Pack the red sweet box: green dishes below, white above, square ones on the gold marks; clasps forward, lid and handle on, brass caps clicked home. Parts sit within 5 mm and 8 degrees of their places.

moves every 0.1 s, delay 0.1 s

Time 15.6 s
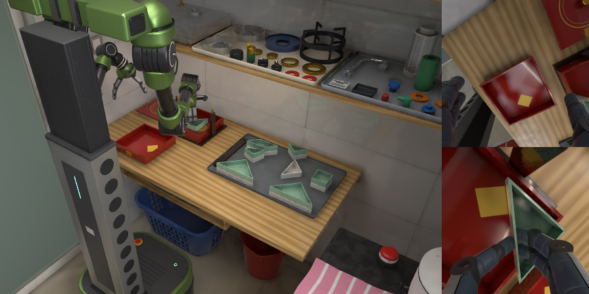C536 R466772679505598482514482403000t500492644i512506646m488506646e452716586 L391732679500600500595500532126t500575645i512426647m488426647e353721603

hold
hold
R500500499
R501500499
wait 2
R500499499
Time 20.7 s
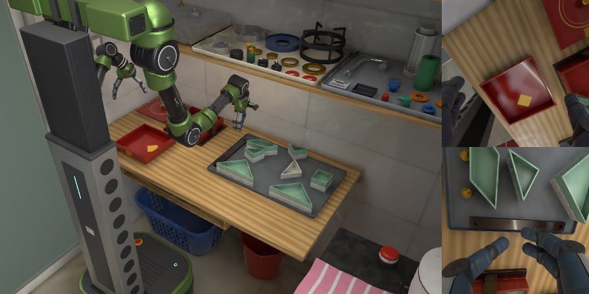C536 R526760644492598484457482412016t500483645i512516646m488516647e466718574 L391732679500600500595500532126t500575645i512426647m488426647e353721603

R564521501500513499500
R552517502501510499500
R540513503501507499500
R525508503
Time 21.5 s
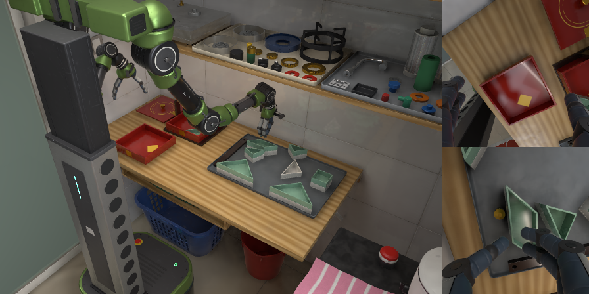C536 R553770644489598486441482421016t500483645i512516646m488516647e483710583 L391732679500600500595500532126t500575645i512426647m488426647e353721603

hold
hold
hold
R498499500
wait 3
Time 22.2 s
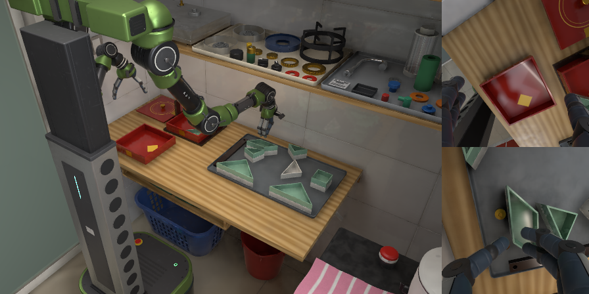C536 R553770644490598486441483421016t500483645i512516646m488516647e483710583 L391732679500600500595500532126t500575645i512426647m488426647e353721603

hold
R500512499
R500524499
R500532499
R500530499
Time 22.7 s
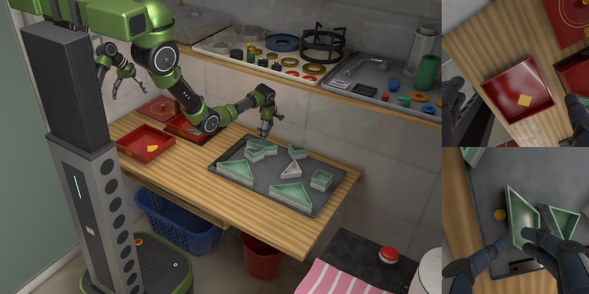C536 R553773644489598486441482421016t500483645i512516646m488516647e483709583 L391732679500600500595500532126t500575645i512426647m488426647e353721603

R499521499
hold
R499504499
hold
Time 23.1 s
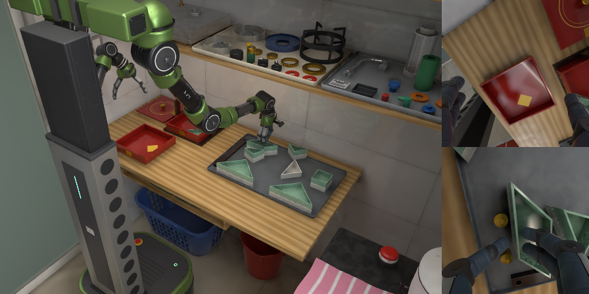C536 R554780644489598486441482421016t500483645i512516646m488516647e484709583 L391732679500600500595500532126t500575645i512426647m488426647e353721603

hold
hold
Rt500504500i500496500m500496500
Ri500495500m500495500
Rt500504500
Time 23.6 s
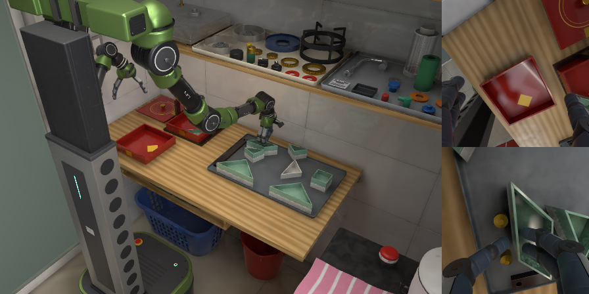C536 R554781644490598486441482421013t500485645i512514647m488514647e484709583 L391732679500600500595500532126t500575645i512426647m488426647e353721603

Rt500504500i500495500m500495500
Rt500504500i500495500m500495500
Rt500504500i500495500m500495500
Rt500504500i500495500m500495500
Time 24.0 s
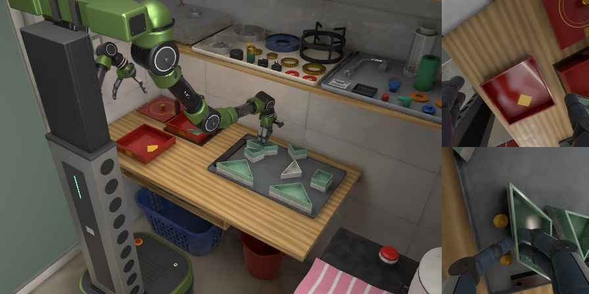C536 R554781644490598486441482421003t500489645i512509647m488509647e484709583 L391731679500600500595500532126t500575645i512426647m488426647e353721603

Rt500501500i500499500m500499500
Rt500509495i500492496m500493496
Rt500518489i500485492m500485492
Rt500524485i500481489m500481489
hold
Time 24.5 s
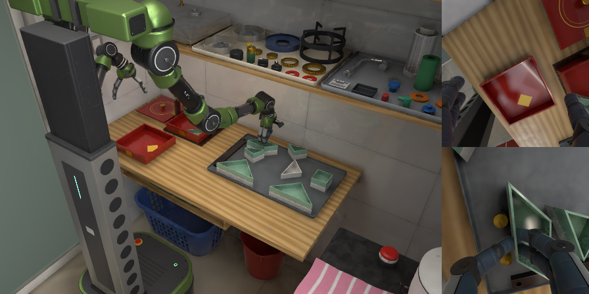C536 R554781644490598486441482421000t500492644i512507646m488507646e484709583 L391732679500600500595500532126t500575645i512426647m488426647e353721603

Rt500522487
Rt500521488
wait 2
R499497499
R499489499
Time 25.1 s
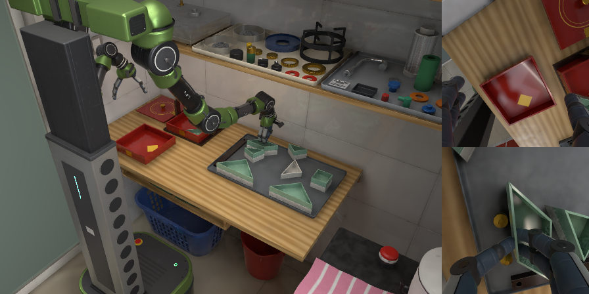C536 R554781644490598486441483421000t500493644i512506646m488506646e484709583 L391731679500600500595500532126t500575645i512426647m488426647e353721603

R499480499
R499471500
R500469500
R500475500
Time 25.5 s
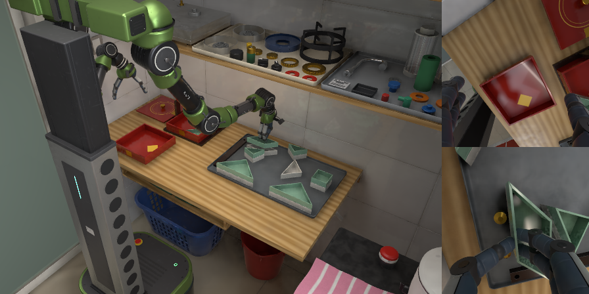C536 R554775644490598486441483421000t500493644i512506646m488506646e483710583 L391732679500600500595500532126t500575645i512426647m488426647e353721603

hold
hold
hold
hold
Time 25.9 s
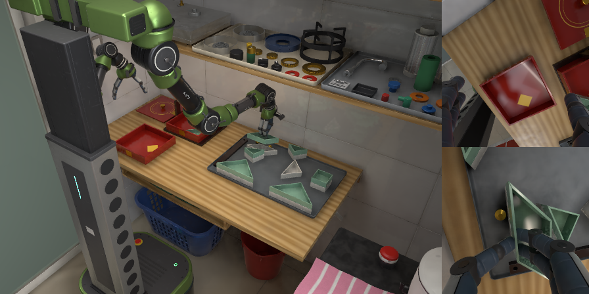C536 R554770644490598486441483421000t500493644i512506646m488506646e483710583 L391732679500600500595500532126t500575645i512426647m488426647e353721603

hold
R492496502500492500500
R483494505500482500500
R473491508500469500500
R467489510500459500500
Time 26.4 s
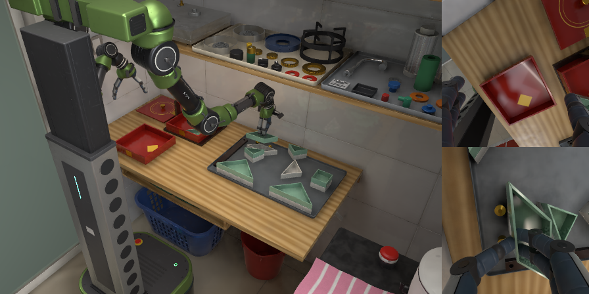C536 R551769645491598485450482415000t500493644i512506646m488506646e482710582 L391731679500600500595500532126t500575645i512426647m488426647e353721603

R463487512500452500500
R462487513500448500500
R462487513500446500500
R462488512500445500500
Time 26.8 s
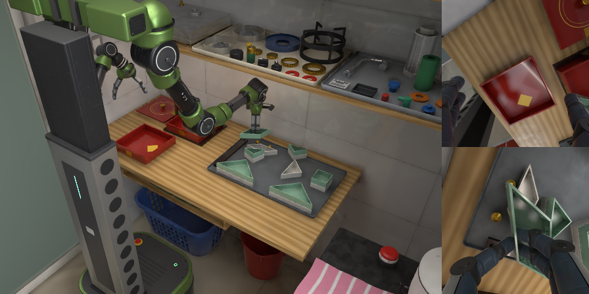C536 R540766649500598482498482402000t500493644i512506646m488506646e478712582 L391732679500600500595500532126t500575645i512426647m488426647e353721603

R464488511500445501500
R465488511500445501500
R466488511500445501500
R467488512501445500500
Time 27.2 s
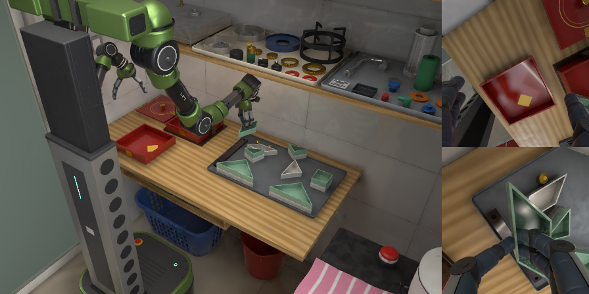C536 R529762653511598485554482418000t500493644i512506646m488506646e475712583 L391732679500600500595500532126t500575645i512426647m488426647e353721603

R470488516502445498500
R473488522505446496500
R477487531508447492500
R481487539511448489500
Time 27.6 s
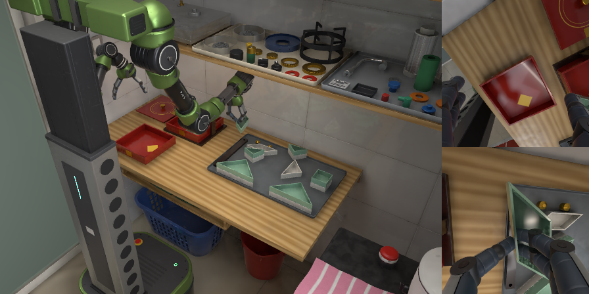C536 R521759660520598498591481462000t500493644i512506646m488506646e473712586 L391732679500600500595500532126t500575645i512426647m488426647e353721603

R483487544513449485500
R484486546513450483500t500520489i500481490m500481490
R484485543512450482500
R484485540510450480500
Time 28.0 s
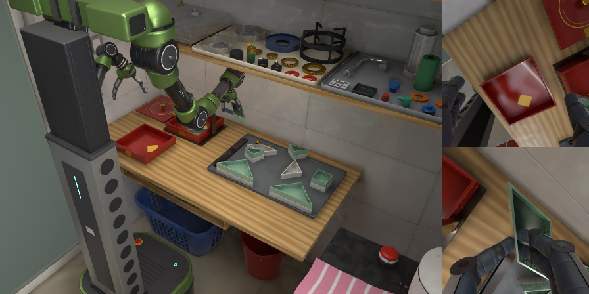C536 R516755674530592524594467512000t500492644i512506646m488506646e471711590 L391732679500600500595500532126t500575645i512426647m488426647e353721603

R483486534507450479500
R482487530504449479500
R480488525501449478500
R479490520499449479500
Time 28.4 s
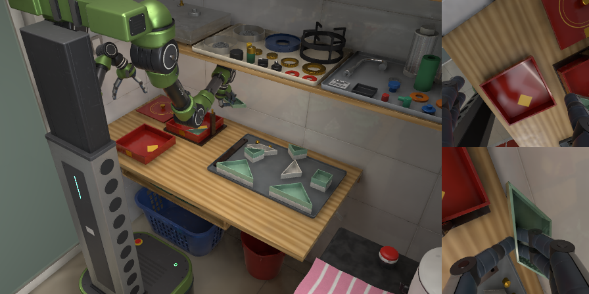C536 R511750686529583547565446554000t500492644i512506646m488506646e468710593 L391732679500600500595500532126t500575645i512426647m488426647e353721603

R477492515496449479500
R475493510493450480500
R473495505490450481500
R471496501487450482500
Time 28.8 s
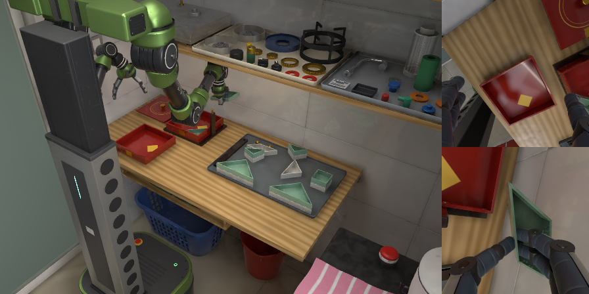C536 R504748692518580557513441579000t500492644i512506646m488506646e465710595 L391732679500600500595500532126t500575645i512426647m488426647e353721603

R468498496485450484500
R466499492483450485500
R463500488481450488500
R460501485480450490500
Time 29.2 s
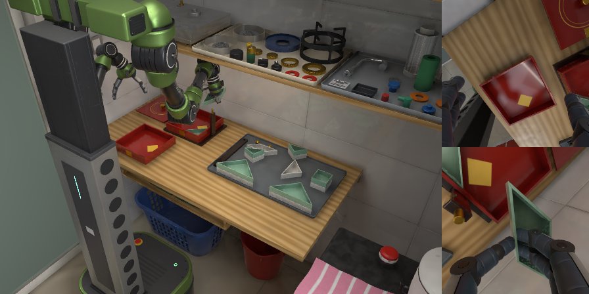C536 R495748692505586551465454582000t500492644i512506646m488506646e461710597 L391732679500600500595500532126t500575645i512426647m488426647e353721603

R457501482479450493500
R455501480479449495500
R454502480479449498500
R453503481481448499500
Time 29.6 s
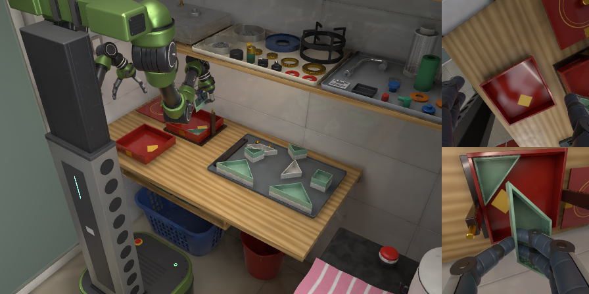C536 R480749686489596525418477553000t500492644i512506646m488506646e456710598 L391732679500600500595500532126t500575645i512426647m488426647e353721603

R456507488485447500500
R460511496489446500500
R466517503494446500500
R471522507497446500500
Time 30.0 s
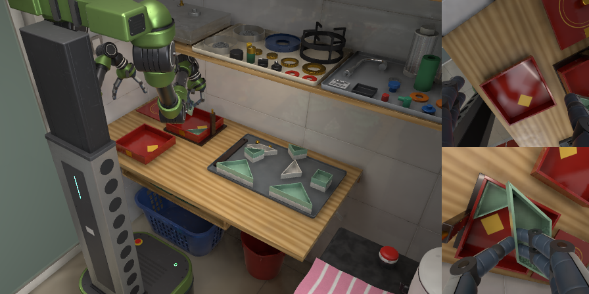C536 R466751683482598500402482503000t500492644i512506646m488506646e451710599 L391732679500600500595500532126t500575645i512426647m488426647e353721603

R475528509499446500500
R479532509500447500500
R483534508500451500500
R486533506501457501500
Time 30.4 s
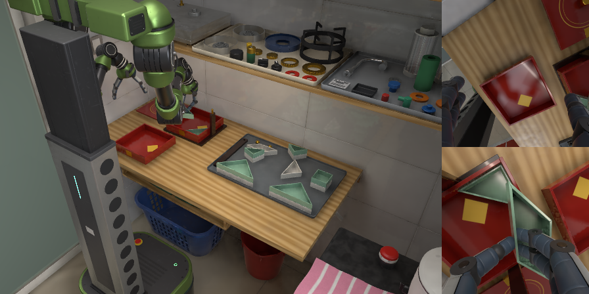C536 R458760686486598487417481448000t500492644i512506646m488506646e448711598 L391732679500600500595500532126t500575645i512426647m488426647e353721603

R488531505501469501500
R489528504501480501500
R492519503
R496510501
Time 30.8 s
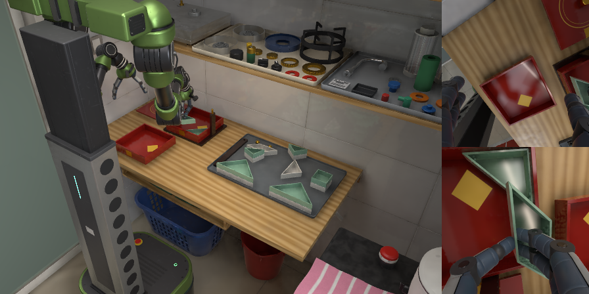C536 R454770688490598483439480423000t500492644i512506646m488506646e447711597 L391732679500600500595500532126t500575645i512426647m488426647e353721603

Rt500520490i500480489
R500501499501499500500
hold
hold
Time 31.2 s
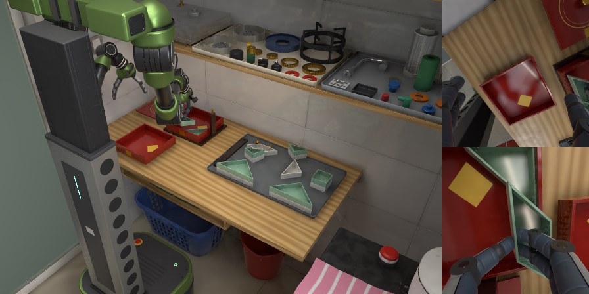C536 R454772688491598483441481422000t500492644i512506646m488506646e447711597 L391732679500600500595500532126t500575645i512426647m488426647e353721603

R503502499
R506507499
R506513499
R504517499
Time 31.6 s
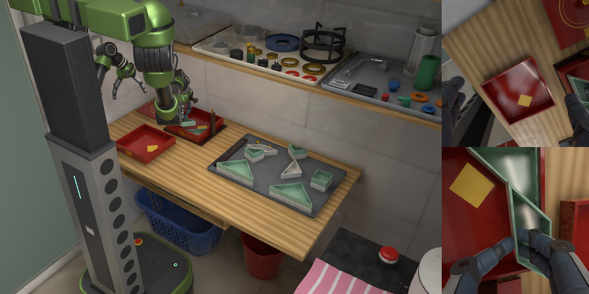C536 R454773688491598483441481421000t500492644i512506646m488506646e447711597 L391732679500600500595500532126t500575645i512426647m488426647e353721603

R502520499
R501521499
R500520499
R499517498
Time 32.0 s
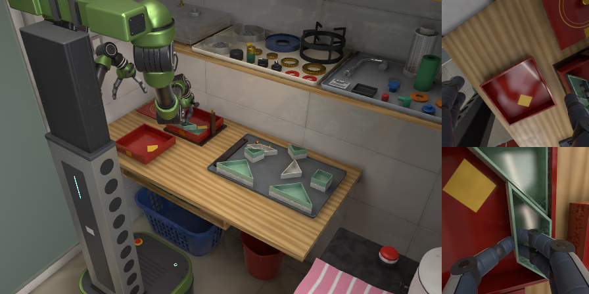C536 R455780688491598483441481421000t500492644i512506646m488506646e448711598 L391732679500600500595500532126t500575645i512426647m488426647e353721603

R497511497
R496506496
hold
hold
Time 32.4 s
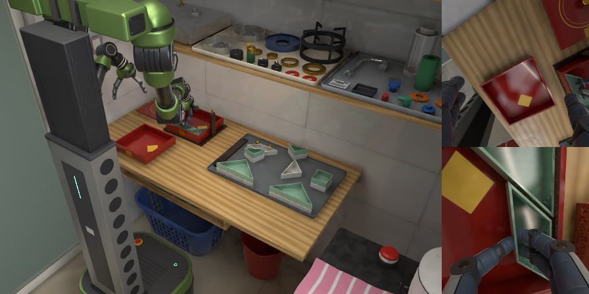C536 R454784688491598483441481421000t500492644i512506646m488506646e448710598 L391732679500600500595500532126t500575645i512426647m488426647e353721603

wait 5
R500500498
hold
hold
Rt500510495i500490495m500490495
Rt500501500i500499500m500499500
Rt500498500i500501500m500501500
Rt500497500i500503500m500503500
Rt500497500i500504500m500504500
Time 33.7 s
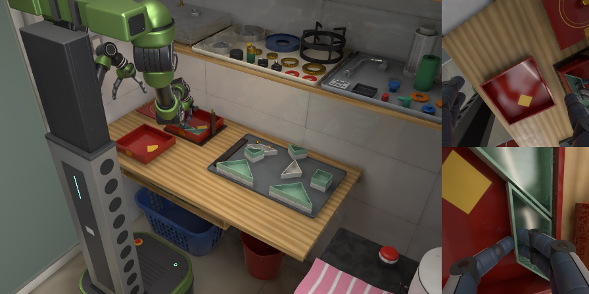C536 R454784687491598484441481421000t500491645i512507646m488507646e447711597 L391732679500600500595500532126t500575645i512426647m488426647e353721603

Rt500494500i500507500m500507500
Rt500494500
Rt500496501
hold
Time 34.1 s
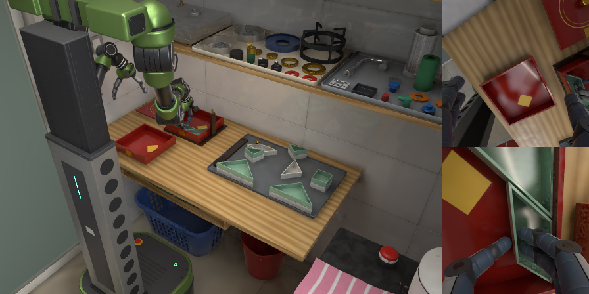C536 R454784687491598483441481421011t500485644i512513646m488513646e447711597 L391732679500600500595500532126t500575645i512426647m488426647e353721603

Ri500501500
R500492499m500501500
R500479499i500501500
R501461498501501500500
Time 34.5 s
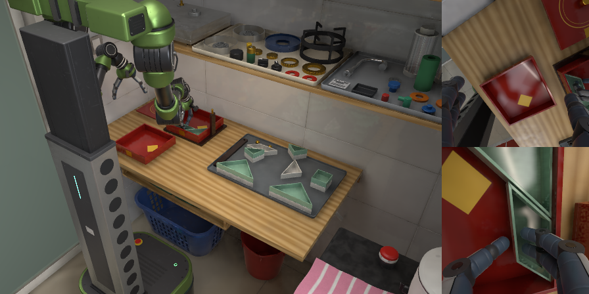C536 R454783687491598483441481421015t500483645i512515646m488515646e447711597 L391732679500600500595500532126t500575645i512426647m488426647e353721603

R502443498501504500500
R510434491501506500500
R524433481500508500500
R541444468500509500500
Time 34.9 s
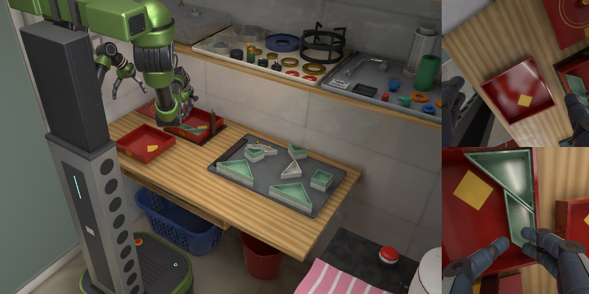C536 R456766686490598485438482424016t500483645i512516646m488516646e448712595 L391732679500600500595500532126t500575645i512426647m488426647e353721603

R554459458500510500500
R564474451500511499500
R568485448501512499500
R571493448501512499500
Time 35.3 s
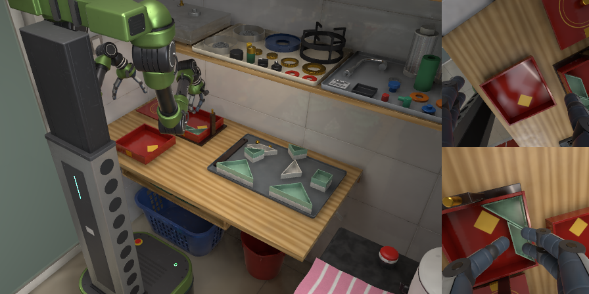C536 R472753674489599488430483431016t500483645i512516646m488516646e451715587 L391732679500600500595500532126t500575645i512426647m488426647e353721603

R572498449500512499500
R574503452500512499500
R575507456500512498500
R577511459501513498500
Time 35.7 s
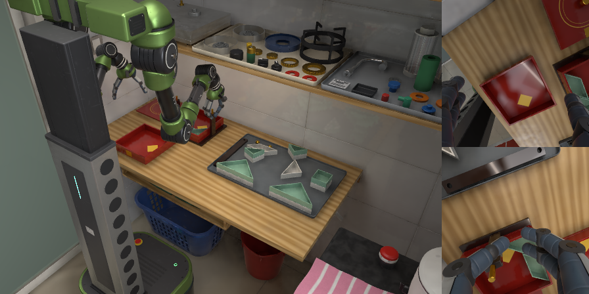C536 R494753658488599490421484441016t500483645i512516646m488516646e456719577 L391732679500600500595500532126t500575645i512426647m488426647e353721603

R578514464501513498500
R579518466501513498500
R579521469501513498500
R580521470501512498500
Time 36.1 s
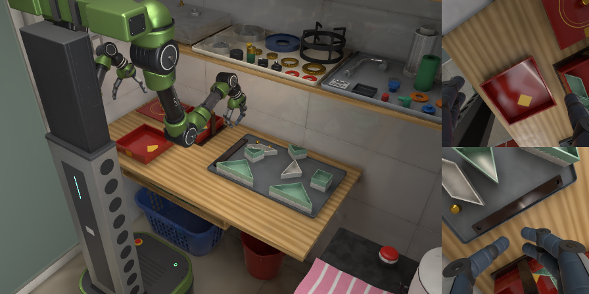C536 R519757646488599493413486452016t500483645i512516646m488516646e461719573 L391732679500600500595500532126t500575645i512426647m488426647e353721603

R580521471501512498500
R580521472501512498500
R581519473501512498500
R581516475501511497500
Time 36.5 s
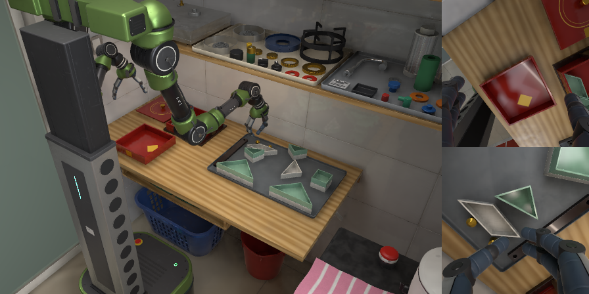C536 R544764637488599495408487464016t500483645i512516646m488516646e470717574 L391732679500600500595500532126t500575645i512426647m488426647e353721603

R581513477500510497500
R577509480500508498500
R571506483500507498500
R561503487
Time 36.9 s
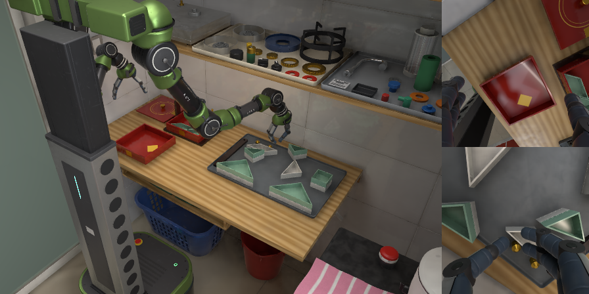C536 R569769629488599497404488474016t500484645i512516646m488516646e484711578 L391731679500600500595500532126t500575645i512426647m488426647e353721603

R549500490501503498500
R534499494
R519498497
hold
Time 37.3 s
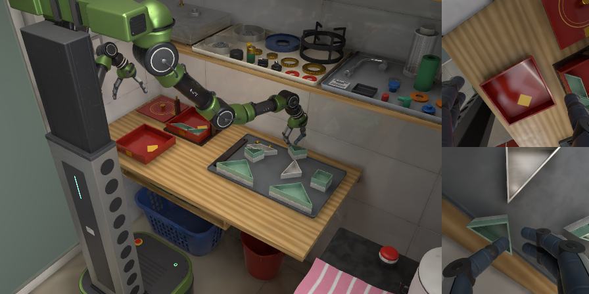C536 R584770626489599498403489477016t500483645i512516646m488516646e497702581 L392731679500600500595500532126t500575645i512426647m488426647e353721603

hold
hold
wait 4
R498499501
hold
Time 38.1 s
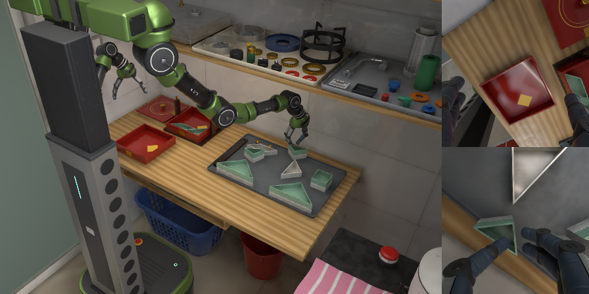C536 R586770625490599498403490477016t500484645i512516646m488516646e499701581 L392731679500600500595500532126t500575645i512426647m488426647e353721603

hold
hold
hold
R499511499
R499523499
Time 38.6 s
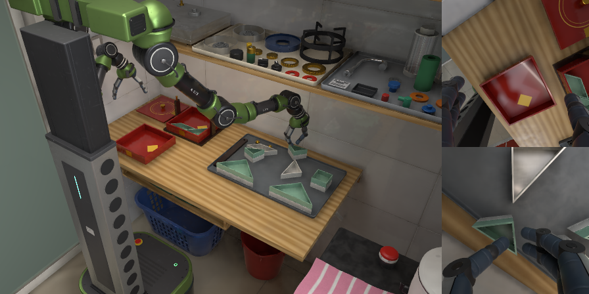C536 R585770626490599498403490477016t500484645i512516646m488516646e499701581 L391731679500600500595500532126t500575645i512426647m488426647e353721603

R499531499
R499530499
R499521499
R499511499500500500500
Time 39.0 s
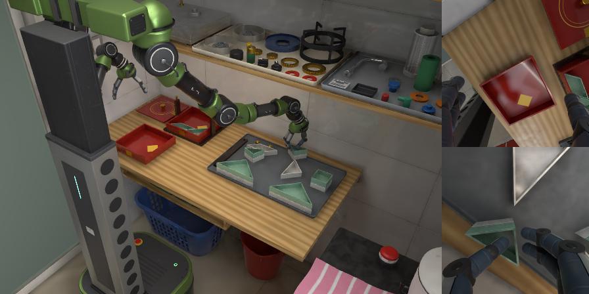C536 R585778626490599498403489477016t500484645i512516646m488516646e501699582 L392731679500600500595500532126t500575645i512426647m488426647e353721603

hold
hold
hold
hold
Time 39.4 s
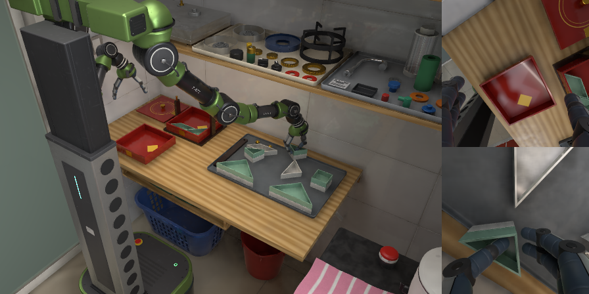C536 R585781626490599498403489477016t500484645i512516646m488516646e502698583 L391731679500600500595500532126t500575645i512426647m488426647e353721603

Rt500504500i500496500m500497500
R499499500t500505500m500496500
Rt500505500i500496500
Rt500505500i500495500m500496500
Rt500505500m500496500
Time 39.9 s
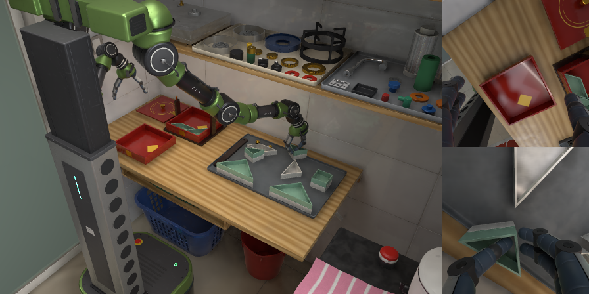C536 R586781626490599498403489477007t500488645i512512646m488512646e502698583 L392731679500600500595500532126t500575645i512426647m488426647e353721603

Rt500505500i500495500m500496500
Rt500504500i500495500m500496500
Rt500501500i500499500m500501500
Rt500510495i500493496m500493497
Rt500519489i500486492m500486493
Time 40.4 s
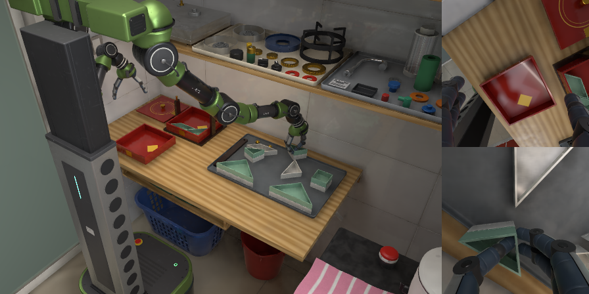C536 R586781626490599498403489477000t500492646i512509647m488509647e502698583 L391731679500600500595500532126t500575645i512426647m488426647e353721603

Rt500525484i500480489m500480490
hold
Rt500522487i500481491
hold
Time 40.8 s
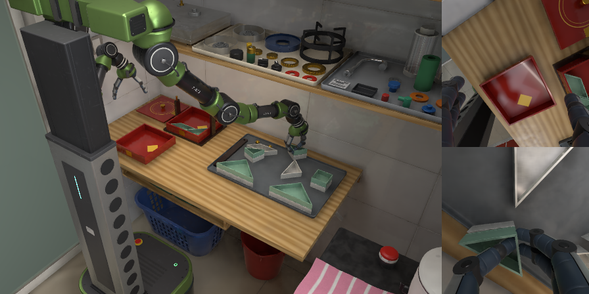C536 R586781626490599498403489477000t500494644i512508646m488509646e502698583 L392731679500600500595500532126t500575645i512426647m488426647e353721603

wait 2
R499497499
R499489499
R499479499
R498471500
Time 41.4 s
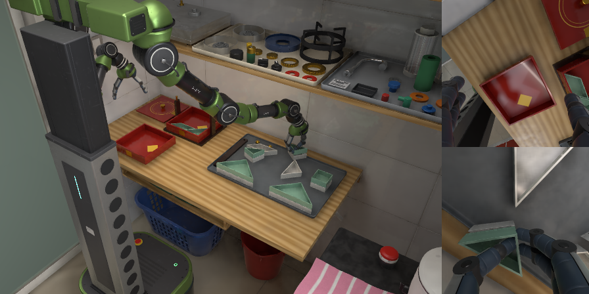C536 R586780626490599498403489477000t500494644i512508646m488509646e501698583 L392731679500600500595500532126t500575645i512426647m488426647e353721603

R498468500
R498475500
hold
hold
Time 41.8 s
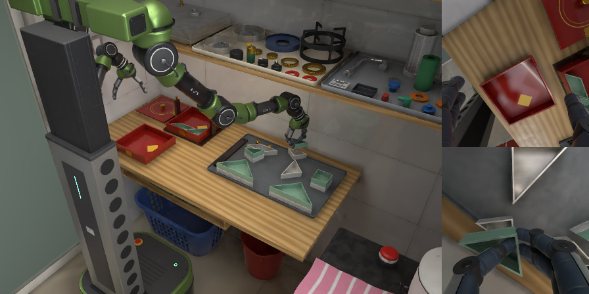C536 R585771626490599498403490477000t500494644i512508646m488509646e499701581 L391731679500600500595500532126t500575645i512426647m488426647e353721603

hold
hold
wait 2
R491492506500507500500
R480486513500514500500
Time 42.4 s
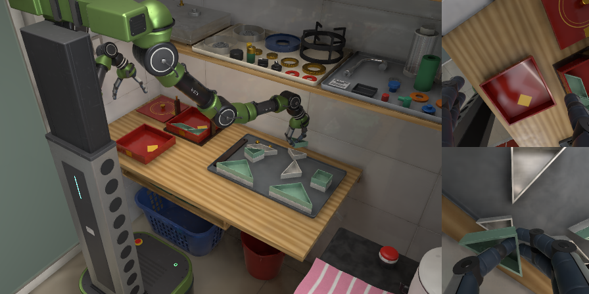C536 R585770626490599498403489477000t500494644i512508646m488509646e499701581 L392731679500600500595500532126t500575645i512426647m488426647e353721603

R463483525500526500500
R448484534500535500500
R438487540499544500500
R434489543499550500500
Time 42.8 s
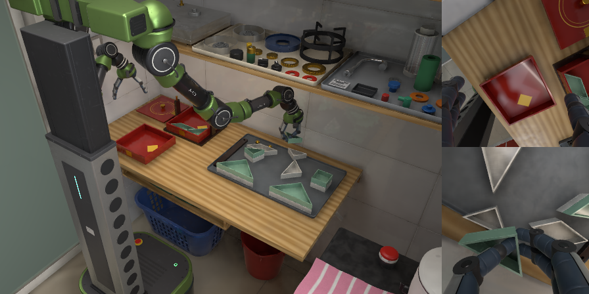C536 R576766632489599500401489499000t500494644i512508646m488509646e493704584 L392731679500600500595500532126t500575645i512426647m488426647e353721603

R434490544499553500500t500521488m500480490
R435491544500554500500
R437491543500554500500
R440491544501554500500
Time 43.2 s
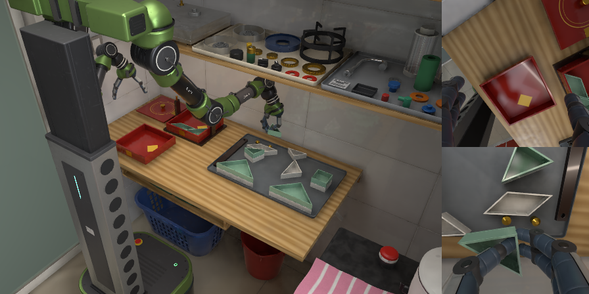C536 R556763647491599506415489552000t500494644i512508646m488508646e485705591 L391732679500600500595500532126t500575645i512426647m488426647e353721603

R444491550504553499500
R449491558509553498500
R453491564514551498500
R456492567517551499500
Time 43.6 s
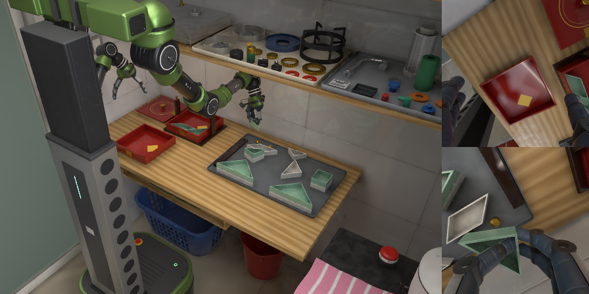C536 R539761663498599515457486589000t500494644i512508646m488508646e482701601 L391732679500600500595500532126t500575645i512426647m488426647e353721603

R456493563518550502500
R454493557517551505500
R449493548513552509500
R444494540510552512500
